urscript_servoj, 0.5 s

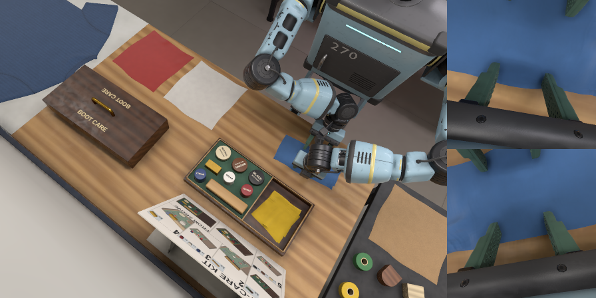R joints 94 0 -111 113 -136 88 118, 335 53 18, 43 3 -90, 6 -100 0, 58. L joints 104 17 -112 89 98 -69 -107, 428 58 16, -21 -1 -98, -6 100 0, 57. Torso joints 466. Base. Camera 926 -31 969, -37 -19 -91, -56 82 6
servoj([1.6320, 0.0085, -1.9448, 1.9698, -2.3748, 1.5429, 2.0513]) # right
rq_move(121) # right
servoj([1.8119, 0.2967, -1.9594, 1.5563, 1.7055, -1.2095, -1.8724]) # left
rq_move(123) # left
set_torso([0.466])
set_base([0.000, 0.000, 0.0000])

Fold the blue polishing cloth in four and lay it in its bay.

servoj([1.6265, 0.0105, -1.9490, 1.9558, -2.3825, 1.5338, 2.0464]) # right
rq_move(128) # right
servoj([1.8068, 0.2950, -1.9596, 1.5537, 1.7019, -1.2079, -1.8717]) # left
